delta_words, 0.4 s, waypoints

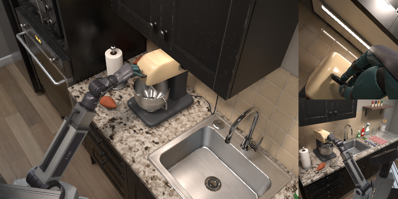R -61 1082 1196, 63 61 48, 49 -80 36, 5, tips 15 39 122, 22 58 122, 3 59 123, -12 58 118, -28 57 108. Camera 2321, 0 73 68, 100 0 0

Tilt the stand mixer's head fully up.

R right 26 up 69 away 19 tipaway 4 tipright 5 close 5t506536478i499485495m501488494r499499500l500499500
